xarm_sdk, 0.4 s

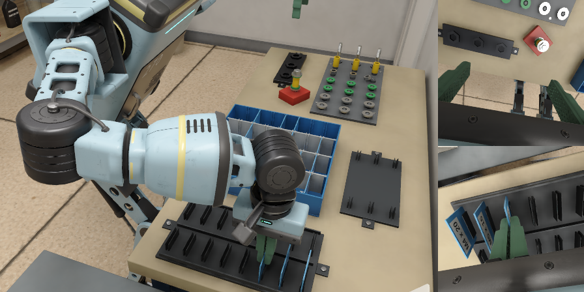R 522 -445 49, -1 0 -100, -100 1 1, 1. L 419 260 245, -1 0 -100, 0 -100 0, 110. Base. Camera 605 -908 631, -27 75 -60, 94 34 0
right.set_servo_cartesian([522.1, -444.9, 49.2, 179.5, -0.1, -90.5])
right.set_gripper_position(11)
left.set_servo_cartesian([419.4, 260.4, 245.1, -179.9, 0.4, 0.1])
left.set_gripper_position(850)
base.move(0.0, 0.0, 0.0)

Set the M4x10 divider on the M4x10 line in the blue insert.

right.set_servo_cartesian([522.0, -444.5, 63.3, 179.4, -0.1, -90.5])
right.set_gripper_position(0)
base.move(0.1, 0.0, 0.0)
